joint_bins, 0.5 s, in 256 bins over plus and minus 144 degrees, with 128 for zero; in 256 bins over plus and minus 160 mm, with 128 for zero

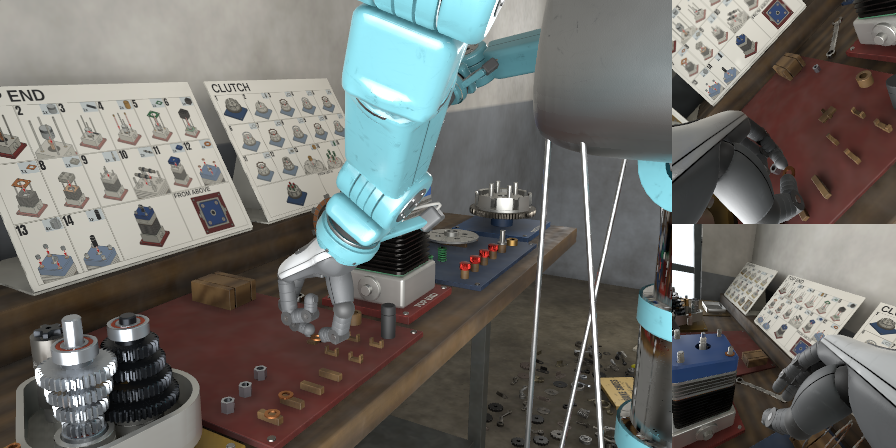R joints 50 4 -28 35 79 -71 -54, 515 -29 211, -32 39 -86, 52 84 19, 21, tips 15 29 125, 21 65 125, 4 65 125. L joints -28 48 -26 106 -18 -42 81, 243 355 46, 0 0 -100, -96 -28 0, 3, tips 18 -33 106, 19 -59 108, 6 -44 65. Torso joints 514. Base. Camera -312 704 340, 80 -55 -23, -57 -82 -1

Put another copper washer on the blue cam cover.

128 128 128 128 128 128 128 55 128 128 128 128 128 128 128 128 128 140 123 125 138 135 107 121 0 128 127 128 129 129 128 128 128 130 128 128 128 128
